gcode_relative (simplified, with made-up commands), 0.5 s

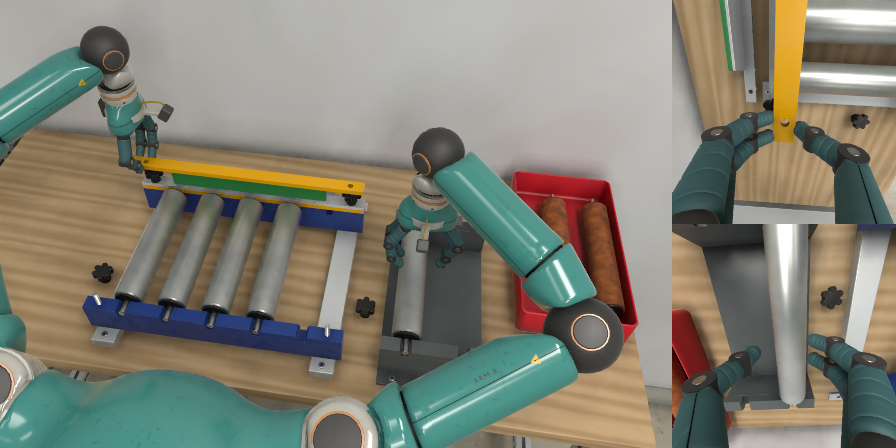R 449 -307 119, 2 0 -100, 1 100 0, 51, tips 0 -35 146, 12 34 147, -12 34 147. L 570 216 153, 4 0 -100, -100 0 -4, 18, tips 0 18 145, 12 -17 147, -12 -17 146. Base. Camera -211 -262 920, 66 10 -74, 15 -99 1

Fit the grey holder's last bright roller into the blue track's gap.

T1 G91 G1 X-2.8 Y5.1 Z-0.3 A0.0 B0.0 C0.0 S50.9
T2 G91 G1 X0.0 Y0.0 Z0.0 A0.0 B0.0 C0.0 S3.3
